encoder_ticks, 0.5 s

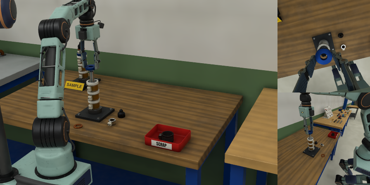R joints -25 27 -13 62 6 91 15, 548 162 260, 0 0 -100, -2 -100 0, 55. Torso joints 218. Base. Camera -905 -821 818, 82 42 -38, 44 -90 -4
1761,2358,1899,2754,2115,3086,2220,55,218,0,0,2048

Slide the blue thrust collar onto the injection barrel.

1758,2353,1900,2800,2114,3045,2219,49,218,0,0,2048
